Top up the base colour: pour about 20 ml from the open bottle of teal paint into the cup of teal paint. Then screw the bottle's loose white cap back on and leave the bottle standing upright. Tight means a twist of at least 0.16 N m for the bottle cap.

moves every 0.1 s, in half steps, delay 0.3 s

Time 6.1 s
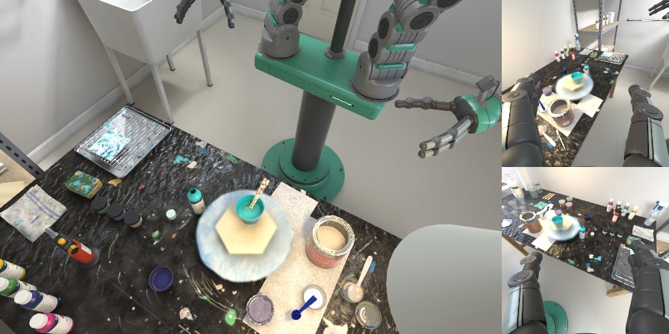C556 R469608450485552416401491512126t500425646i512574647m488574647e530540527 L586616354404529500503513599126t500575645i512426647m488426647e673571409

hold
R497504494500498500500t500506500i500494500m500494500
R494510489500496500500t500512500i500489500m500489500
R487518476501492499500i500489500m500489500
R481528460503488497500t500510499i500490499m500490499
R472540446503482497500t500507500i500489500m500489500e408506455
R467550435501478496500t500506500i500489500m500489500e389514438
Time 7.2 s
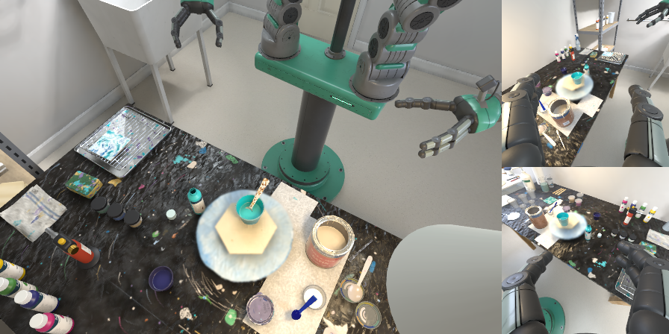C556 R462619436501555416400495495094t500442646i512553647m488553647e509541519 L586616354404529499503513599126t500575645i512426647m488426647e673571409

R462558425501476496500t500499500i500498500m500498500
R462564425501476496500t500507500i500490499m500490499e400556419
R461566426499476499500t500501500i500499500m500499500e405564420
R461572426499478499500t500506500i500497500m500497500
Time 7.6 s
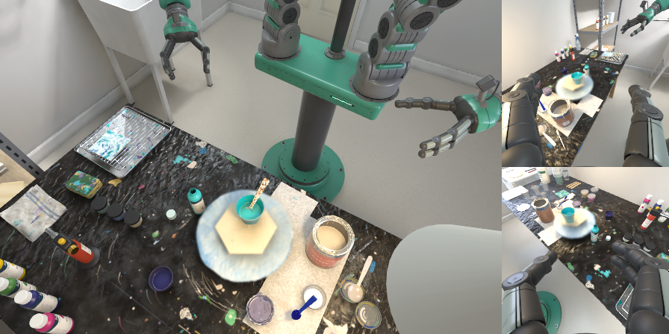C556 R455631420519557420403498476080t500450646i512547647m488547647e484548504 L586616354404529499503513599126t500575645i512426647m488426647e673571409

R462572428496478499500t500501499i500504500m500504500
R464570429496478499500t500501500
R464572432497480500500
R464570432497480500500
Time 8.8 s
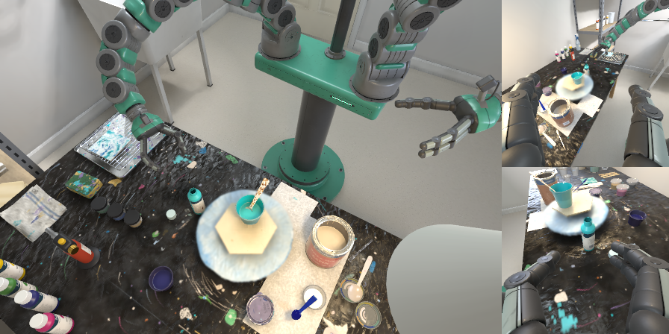C556 R438676376557551435424501435075t500453646i512545646m488545646e433600461 L586616354404529499503513599126t500575645i512426647m488426647e673571409

R514522483493502496500
R507514490
R504508496
R501504499500500500500
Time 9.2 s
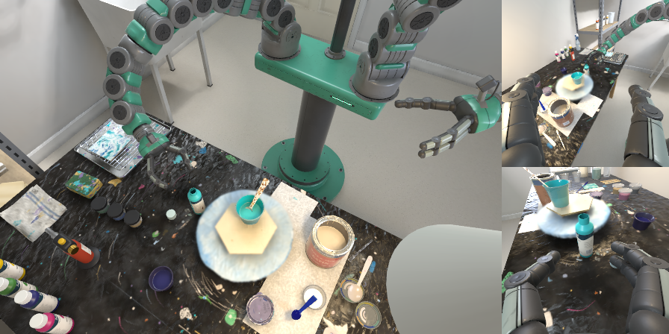C556 R442685369560543433426500433075t500453646i512545646m488545646e430614455 L586616354404529500503513599126t500575645i512426647m488426647e673571409

hold
R499500501
hold
R500500500t500501499i500498500m500498500
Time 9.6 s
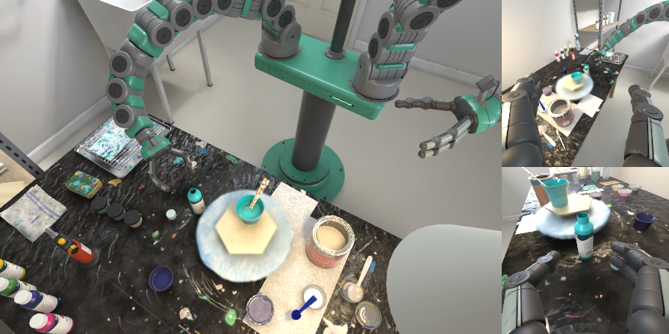C556 R443686368560542432425500434075t500453646i512545646m488545646e431616454 L586616354404529500503513599126t500575645i512426647m488426647e673571409

R503502497t500507499i500495500m500495500
R507506493t500510500
R514514486t500505500i500495500m500495500
R521520479t500505500i500495500m500495500
R526524472t500501500i500499500m500499500
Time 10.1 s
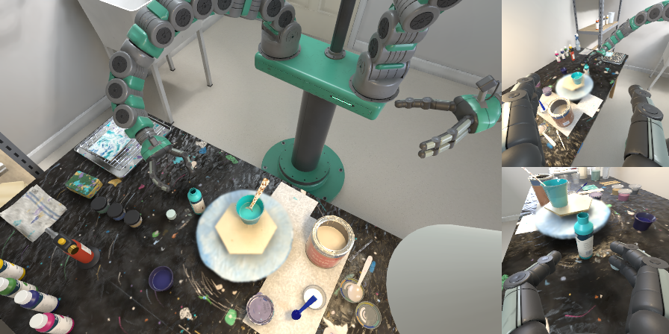C556 R443686368560542432425500434069t500456645i512543646m488543646e431616454 L586616354404529500503513599126t500575645i512426647m488426647e673571409

R527528468t500507499i500495500m500495500
R530526468t500501500i500497500m500497500
R530522471t500506500i500495500m500495500
R523516475t500498500i500499500m500499500
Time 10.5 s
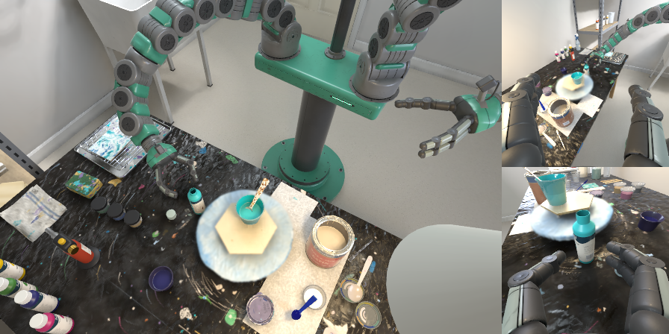C556 R448691363560542432425500434059t500462645i512539646m488539646e433619450 L586616354404529500503513599126t500575645i512426647m488426647e673571409

R517512480t500498500
R511508486
R506506492
hold
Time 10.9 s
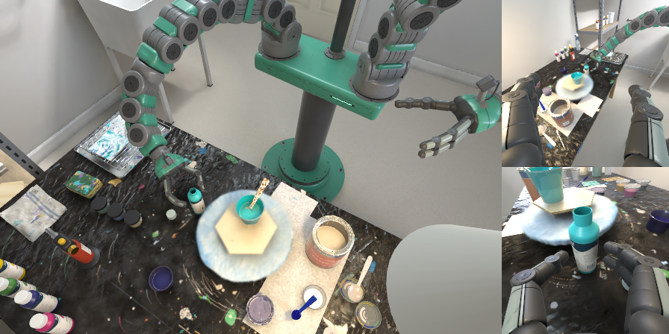C556 R453695357560542432425500434052t500466645i512535646m488535646e436623445 L586616354404529500503513599126t500575645i512426647m488426647e673571409

Rt500501500i500499500m500499500
R500500500t500505500i500495500m500495500
hold
Ri500495500m500495500
Rt500504500i500495500m500495500
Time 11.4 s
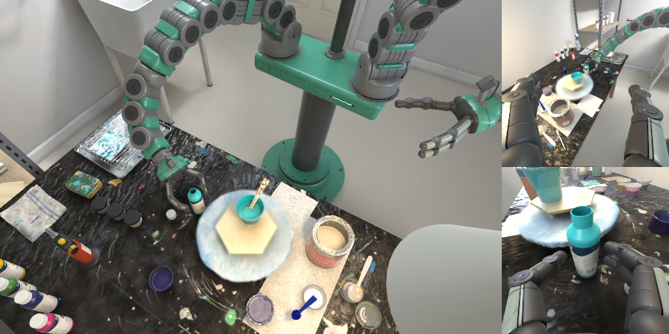C556 R454696355560542432425500434055t500463645i512535646m488535646e437625443 L586616354404529500503513599126t500575645i512426647m488426647e673571409

Rt500504500i500495500m500495500
Rt500504500i500495500m500495500
Rt500504500i500495500m500495500
Rt500504500i500495500m500495500
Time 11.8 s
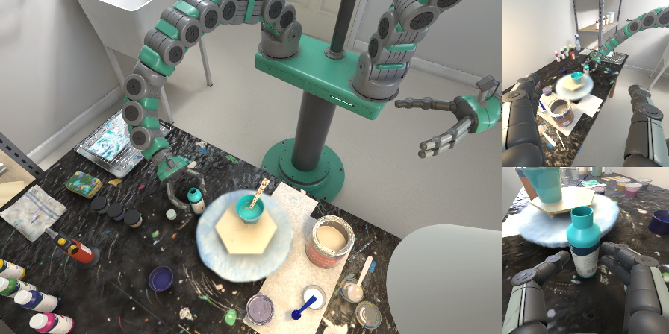C556 R455696355560542432425500434046t500467645i512531646m488531646e437624443 L586616354404529500503513599126t500575645i512426647m488426647e673571409

Rt500504500i500495500m500495500
Rt500499500i500501500m500495500
Rt500502500i500498500m500499500
Rt500509498i500493498m500495498
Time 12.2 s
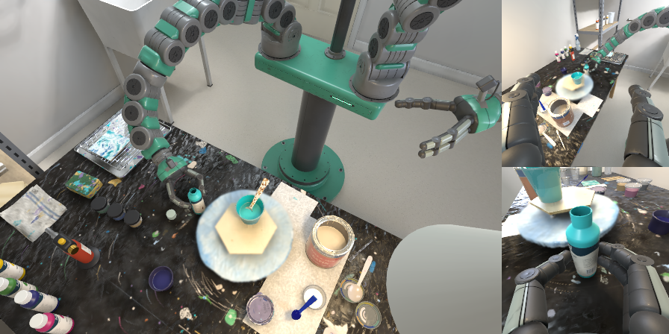C556 R454696355560542432425500434035t500472645i512525647m488525646e437624443 L586616354404529500503513599126t500575645i512426647m488426647e673571409

Rt500517495i500488497m500490497
Rt500518494i500487496m500488496
Rt500518494i500485496m500487496
hold
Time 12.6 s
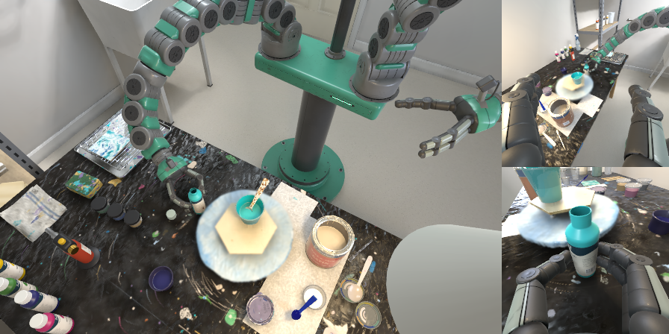C556 R455696355560542432425500434033t500473645i512524647m488523646e437624443 L586616354404529500503513599126t500575645i512426647m488426647e673571409

hold
R499494501i500485495m500487496
R497488503
R493476504
R491464506
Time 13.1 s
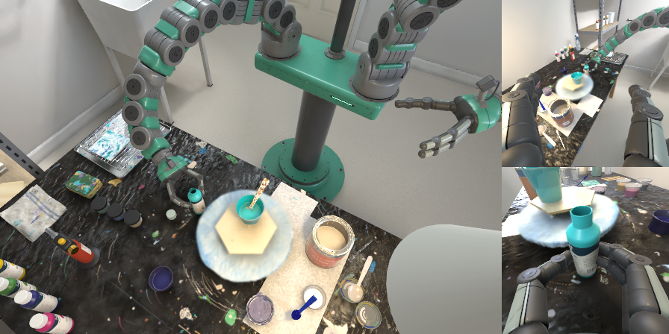C556 R455696355560542432425500434031t500475645i512524647m488522646e437624443 L586616354404529500503513599126t500575645i512426647m488426647e673571409

R491448506
R496432504
R506422497501502501500
R520416489506504503500
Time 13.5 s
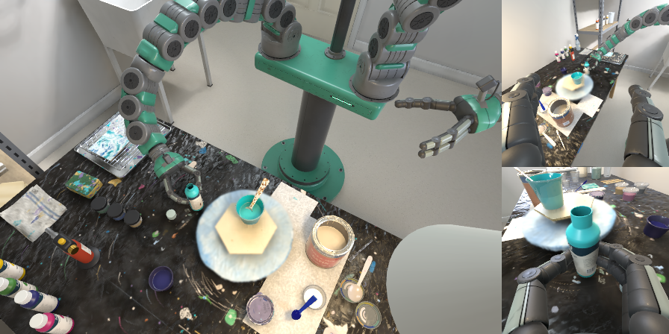C556 R453690356560542432425500434031t500475645i512524647m488522646e437621444 L586616354404529500503513599126t500575645i512426647m488426647e673571409

R537410478508504506500
R548410469510506507500
R555416462508506511500
R560424458504506516500
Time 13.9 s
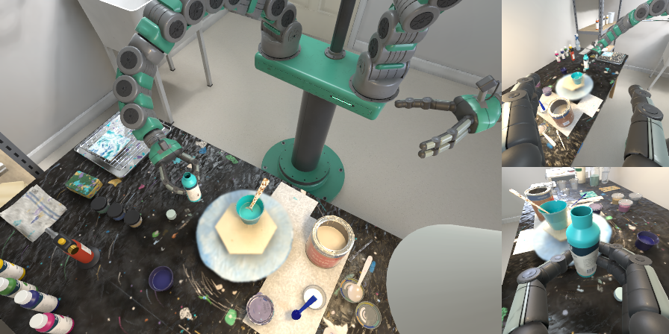C556 R455673355557545432423500436031t500475645i512524647m488522646e442607446 L586616354404529500503513599126t500575645i512426647m488426647e673571409

R563440458498500521500e589446480
R565456458493494527500
R560480461487488532500
R560488461480482537500 L500500500
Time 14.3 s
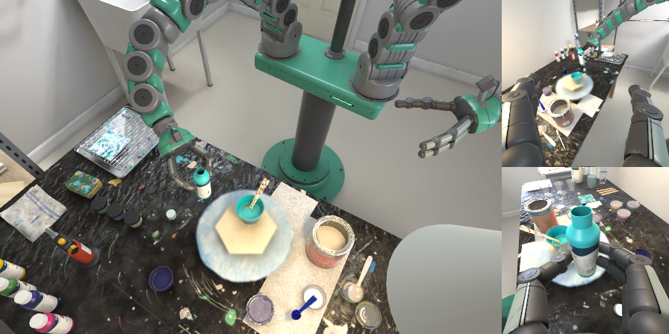C556 R467656347550553432421496439031t500475645i512524647m488522646e458589442 L586616354404529500503513599126t500575645i512426647m488426647e673571409

R551502464477478539500
R540512466477476539500 L500500500
R526522472477476537500
R517528478477474537500
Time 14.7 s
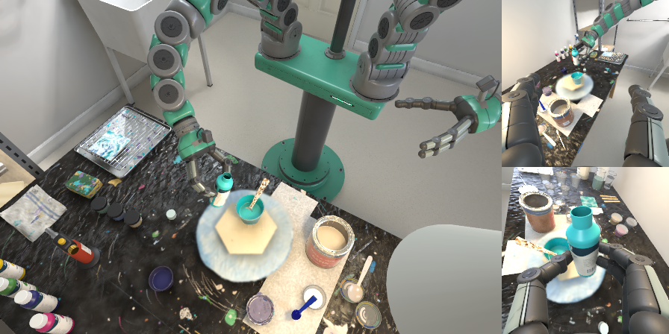C556 R480652339544558431432470433031t500475645i512524647m488522646e474583437 L586616354404529500503513599126t500575645i512426647m488426647e673571409

R506532480478474535500
R497532483480474534500
R496526487483478528500
R497522489487482524500
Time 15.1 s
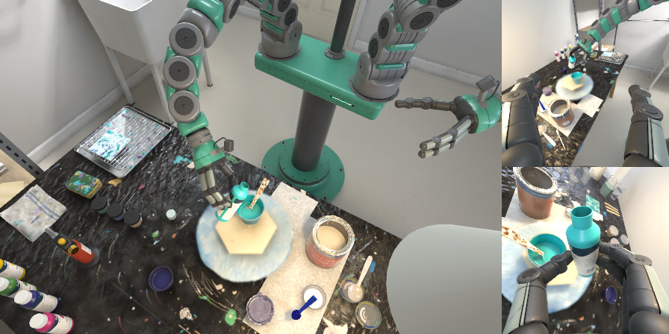C556 R485657333541557429458443430031t500475645i512524647m488522646e480587433 L586616354404529500503513599126t500575645i512426647m488426647e673571409

R499516493491488517500
R499510496494492508500
hold
R500502500499500501500
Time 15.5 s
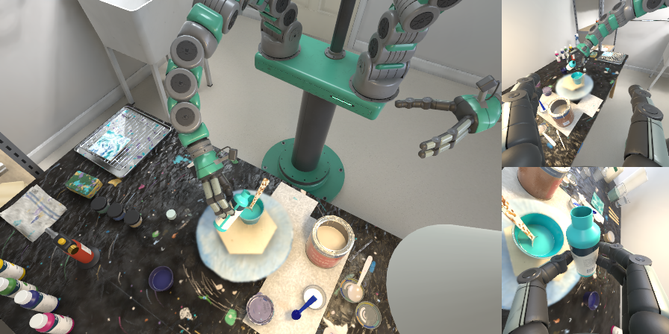C556 R484663330540558429481429432031t500475645i512524647m488522646e479592431 L586616354404529499503513599126t500575645i512426647m488426647e673571409

hold
hold
hold
R500500500500498503500
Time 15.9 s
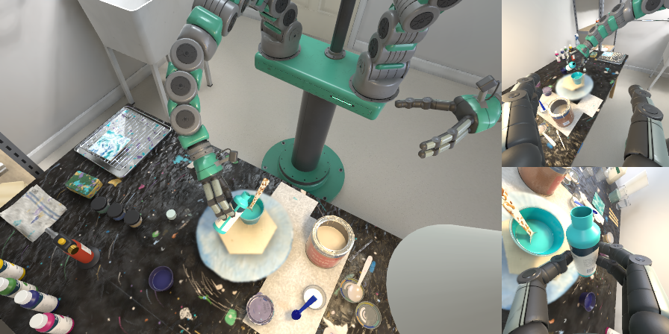C556 R484664329540557428485427433031t500475645i512524647m488522646e479594430 L586616354404529500503513599126t500575645i512426647m488426647e673571409

R499500499497494506500
R499500496493490513500
R500502494490484518500
R503500492487480524500
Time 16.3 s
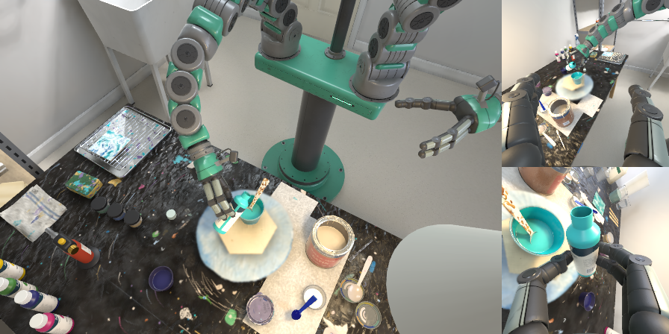C556 R484664329540557429486427433031t500475645i512524647m488522646e479594430 L586616354404529500503513599126t500575645i512426647m488426647e673571409

R502500490483478528500e496518504
R502498490481476530500
R506500492483476528500
R507502493484476530500
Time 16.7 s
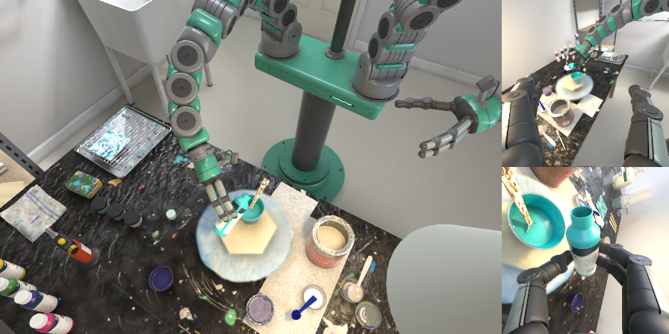C556 R484664328540558429505421439031t500475645i512524647m488522646e478595430 L586616354404529500503513599126t500575645i512426647m488426647e673571409

R507500493483476531500
R507498493483478528500
R506500494486482523500
R506500497490486515500
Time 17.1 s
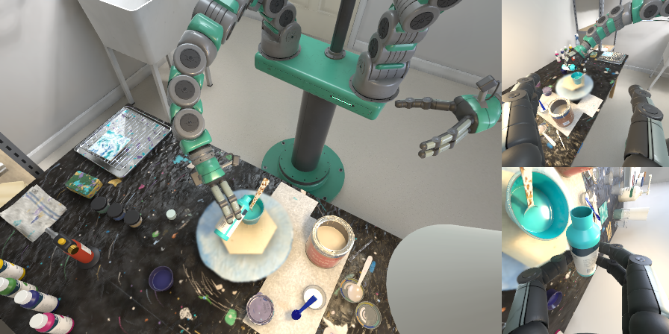C556 R486664326540558429533419452031t500475645i512524647m488522646e477599431 L586616354404529500503513599126t500575645i512426647m488426647e673571409

R503498497493492510500
hold
hold
hold
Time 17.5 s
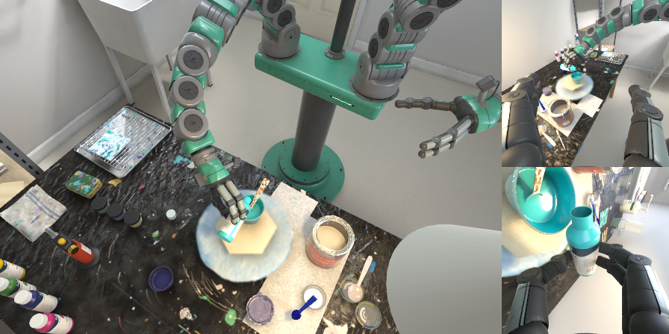C556 R487664325540557429550421465031t500475645i512524647m488522646e477602432 L586616354404529500503513599126t500575645i512426647m488426647e673571409

hold
hold
hold
hold
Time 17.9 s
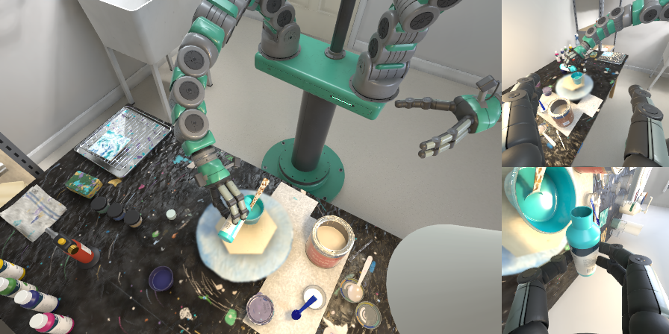C556 R487664325540557429551421466031t500475645i512524647m488522646e477602432 L586616354404529500503513599126t500575645i512426647m488426647e673571409

R501500499497494506500
R504498499494490511500
R504498499493490513500
R504498499493490513500
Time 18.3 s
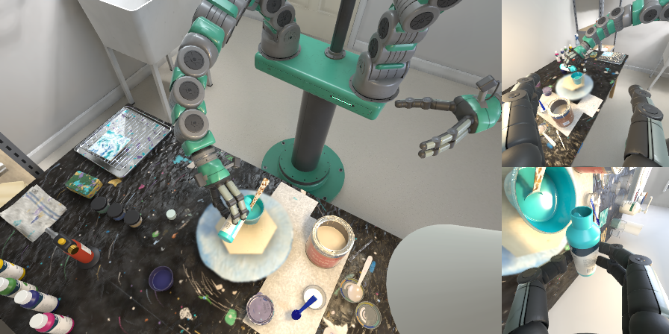C556 R487664325540557429552421466031t500475645i512524647m488522646e477602432 L586616354404529500503513599126t500575645i512426647m488426647e673571409

R503498500
hold
hold
hold
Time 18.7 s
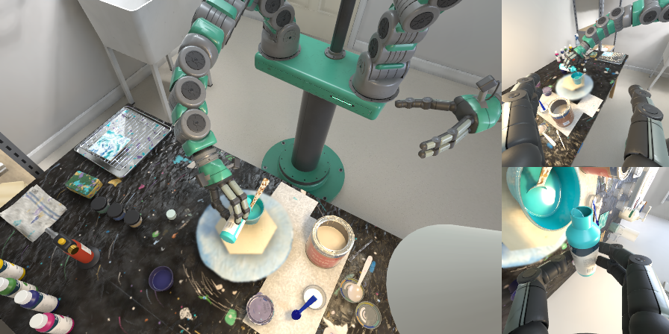C556 R488664325540557429560425473031t500475645i512524647m488522646e476604432 L586616354404529500503513599126t500575645i512426647m488426647e673571409

hold
hold
hold
R503498500497496506500
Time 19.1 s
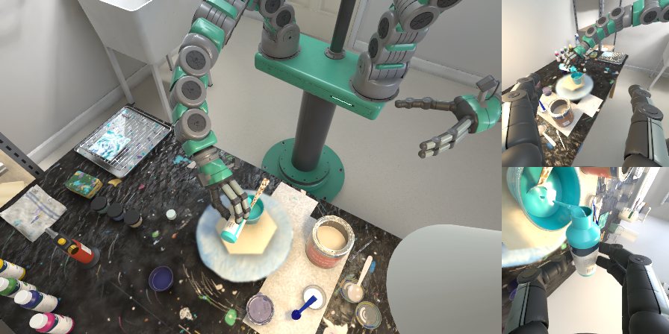C556 R488664325540557429561425474031t500475645i512524647m488522646e476604432 L586616354404529500503513599126t500575645i512426647m488426647e673571409

R504496499494492511500
R504496499491490514500
R503496500493490513500
R503498500496494507500
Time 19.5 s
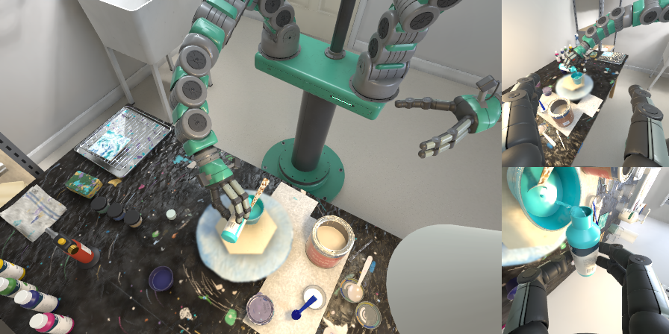C556 R489663325540558429564426476031t500475645i512524647m488522646e476604433 L586616354404529500503513599126t500575645i512426647m488426647e673571409

hold
hold
hold
hold
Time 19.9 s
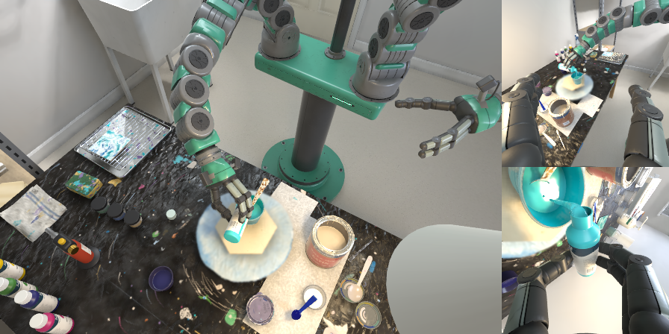C556 R489663324540557429570430483031t500475645i512524647m488522646e476605433 L586616354404529500503513599126t500575645i512426647m488426647e673571409

hold
hold
hold
hold
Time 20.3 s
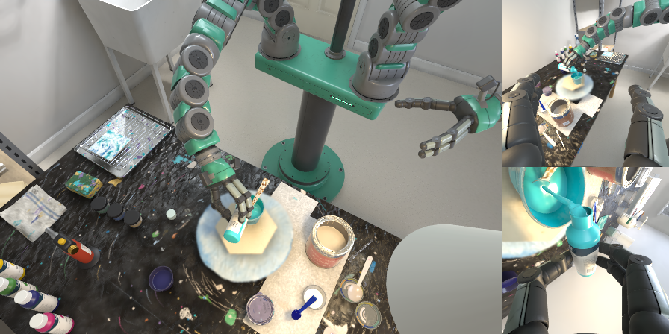C556 R489663325540557429570430483031t500475645i512524647m488522646e476605433 L586616354404529500503513599126t500575645i512426647m488426647e673571409

hold
hold
hold
hold
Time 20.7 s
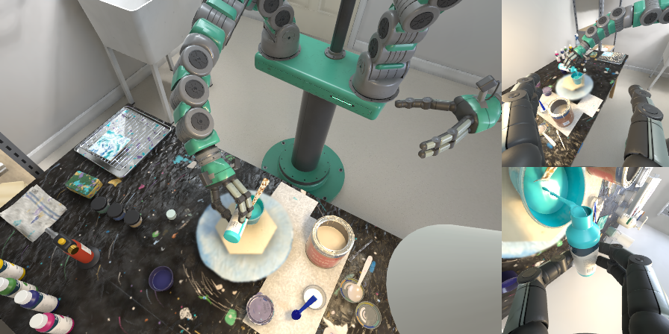C556 R489663325540557429570430483031t500475645i512524647m488522646e476605433 L586616354404529500503513599126t500575645i512426647m488426647e673571409

hold
hold
hold
hold
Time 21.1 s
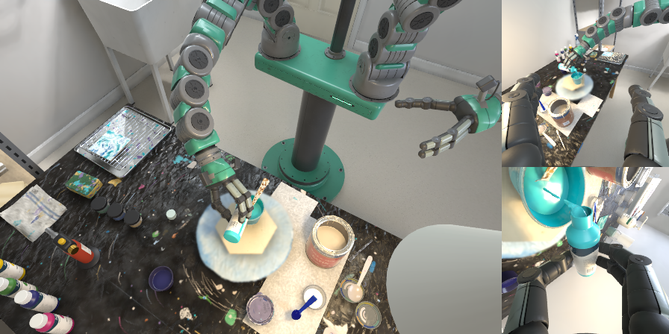C556 R489663325540557429570430483031t500475645i512524647m488522646e476605433 L586616354404529500503513599126t500575645i512426647m488426647e673571409

hold
hold
hold
hold
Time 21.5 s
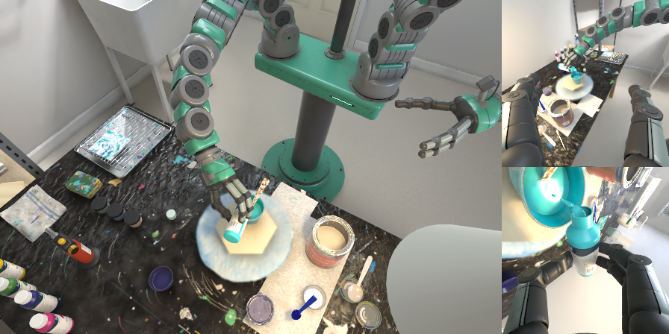C556 R489663325540557429570430483031t500475645i512524647m488522646e476605433 L586616354404529500503513599126t500575645i512426647m488426647e673571409

hold
hold
R497500500504504493500
R493502501509512486500
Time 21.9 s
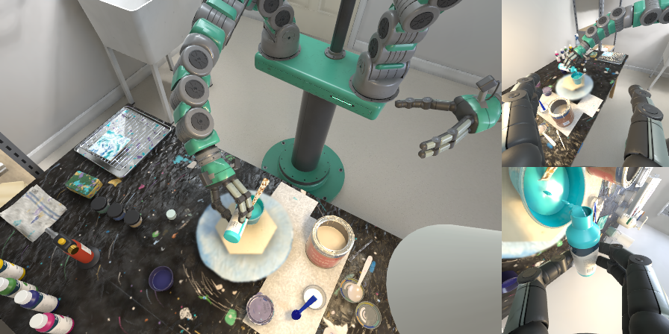C556 R489663325540557429570430483031t500475645i512524647m488522646e476605433 L586616354404529500503513599126t500575645i512426647m488426647e673571409

R489506503514520475500
R487504504517526466500
R486504506520530463500
R487504507522530465500
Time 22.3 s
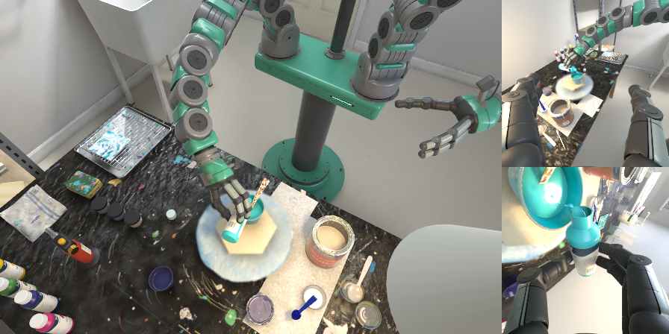C556 R488663325540558429563426476031t500475645i512524647m488522646e476604433 L586616354404529500503513599126t500575645i512426647m488426647e673571409

R491502506517522472500
R496500504511514480500
R497500503506508492500
hold
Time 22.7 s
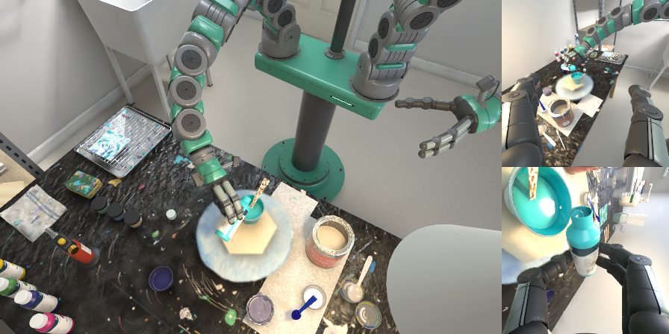C556 R486664326540557429536418455031t500475645i512524647m488522646e476601432 L586616354404529500503513599126t500575645i512426647m488426647e673571409

hold
R500500500
hold
hold
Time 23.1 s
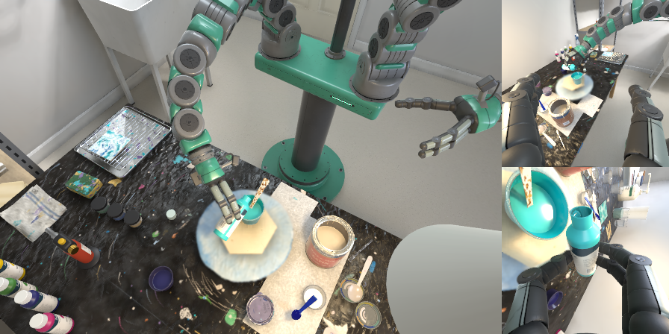C556 R485664326540557429528418450031t500475645i512524647m488522646e477600431 L586616354404529500503513599126t500575645i512426647m488426647e673571409

hold
hold
hold
hold
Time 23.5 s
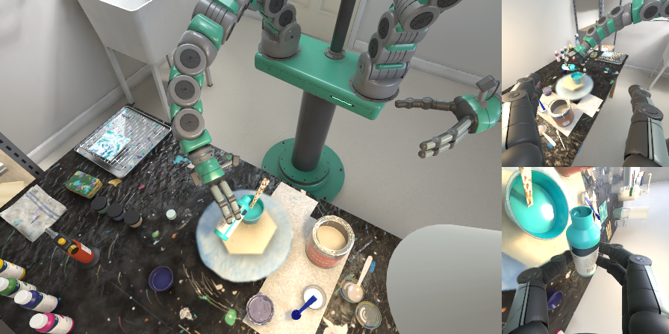C556 R485664326540557429529418450031t500475645i512524647m488522646e477600431 L586616354404529500503513599126t500575645i512426647m488426647e673571409

hold
hold
hold
hold
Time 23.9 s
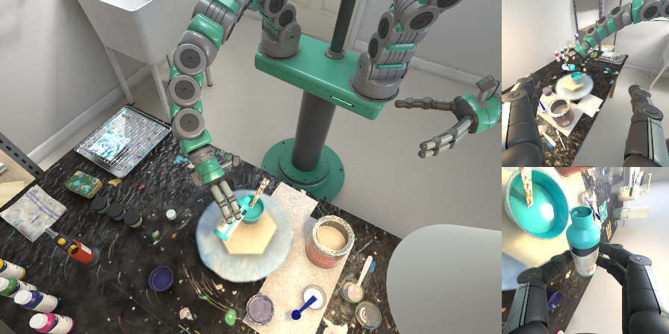C556 R485664326540557429529418450031t500475645i512524647m488522646e477600431 L586616354404529500503513599126t500575645i512426647m488426647e673571409

R500498500501502496500
R500498503506506492500
R499496504509512486500
R499494507511518480500
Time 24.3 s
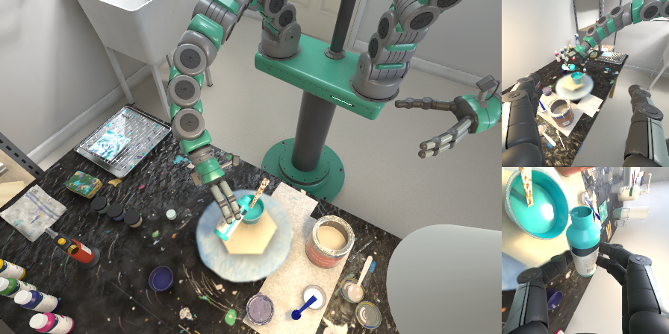C556 R485664326540557429529418450031t500475645i512524647m488522646e477600431 L586616354404529500503513599126t500575645i512426647m488426647e673571409

R497490511516522470500
R498488513519526465500
R496486516522530462500
R500478514523532461500
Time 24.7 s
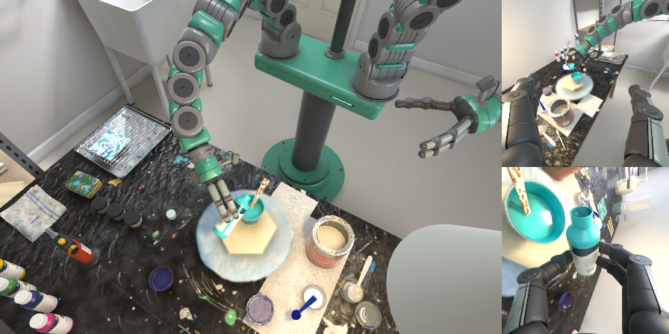C556 R485663328540557428513419442031t500475645i512524647m488522646e478598431 L586616354404529500503513599126t500575645i512426647m488426647e673571409

R501470518524534459500
R503466523526534458500
R500464534523534458500
R494468545522536459500
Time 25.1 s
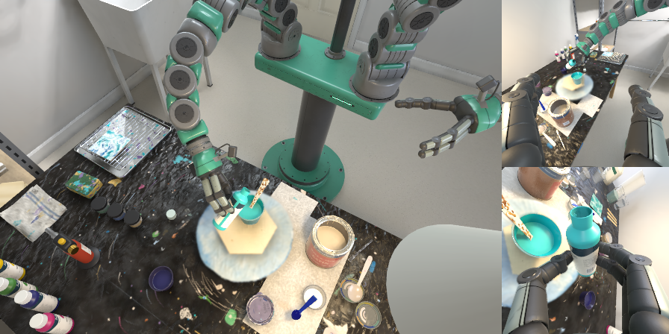C556 R484659331541557428477431432031t500475645i512524647m488522646e479592432 L586616354404529500503513599126t500575645i512426647m488426647e673571409

R488484565522536459500
R481492580520534461500
R472504597519534462500
R469516606517534463500
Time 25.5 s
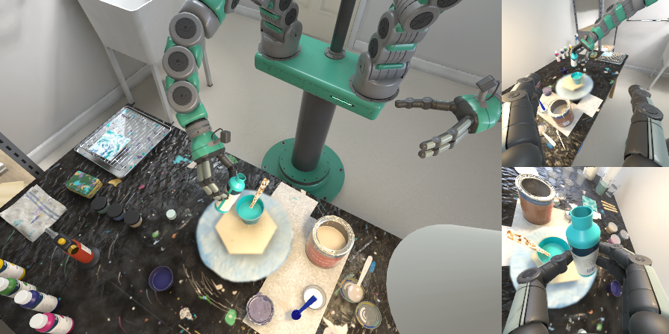C556 R484653339539556427440455433031t500475645i512524647m488522646e482582436 L586616354404529500503513599126t500575645i512426647m488426647e673571409

R471526604514530466500
R472540597512526469500
R474556587506520475500e459518546
R477572579502514482500
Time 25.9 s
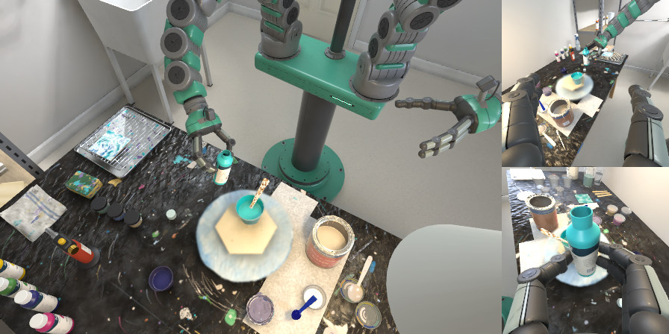C556 R478654359536554424416483448031t500475645i512524647m488522646e482574449 L586616354404529500503513599126t500575645i512426647m488426647e673571409

R478588566494510489500
R483598556492506494500
R485600548493502496500e431584512
R487596541493502496500e441586505
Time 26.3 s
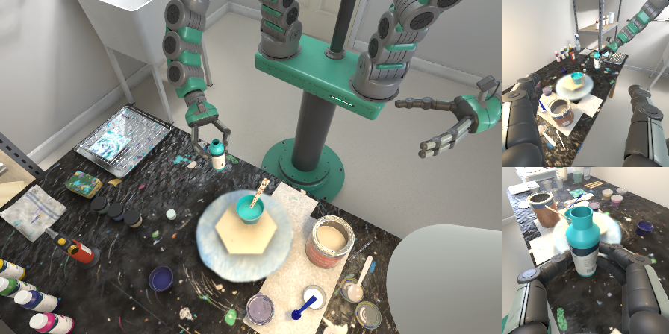C556 R473667377534550420408499460031t500475645i512524647m488522646e473577459 L586616354404529500503513599126t500575645i512426647m488426647e673571409

R490580530
R493568521497500500500
R496546510497500500500
R499530504
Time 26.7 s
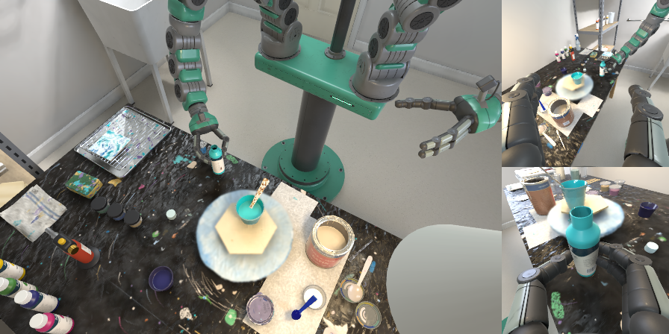C556 R470687387533544416407500463031t500475645i512524647m488522646e458594463 L586616354404529499503513599126t500575645i512426647m488426647e673571409

R501516501
R500508500t500513496i500489497m500490497
Rt500504499i500496499m500497499
Rt500499500i500501500m500501500
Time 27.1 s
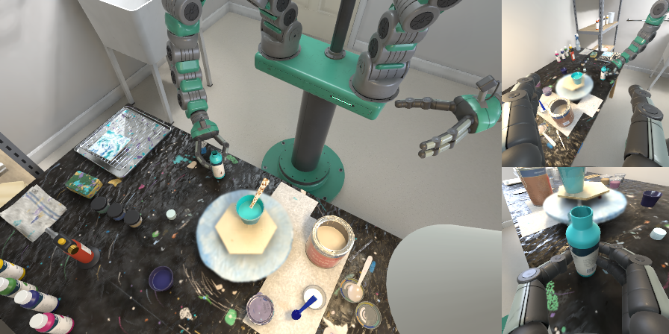C556 R469695389533542416407500463031t500475645i512524647m488522646e452605463 L586616354404529499503513599126t500575645i512426647m488426647e673571409

Rt500499500i500501500
Rt500499500i500502500m500502500
Rt500498500i500502500m500503500
Rt500494500i500507500m500508500
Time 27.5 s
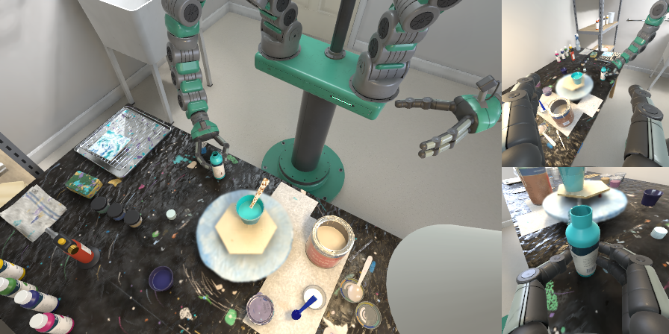C556 R469696389533542416407500463033t500473645i512525647m488523646e451606463 L586616354404529500503513599126t500575645i512426647m488426647e673571409

Rt500492500i500507500m500509500
Rt500495500
hold
Rt500498500i500503500m500503500
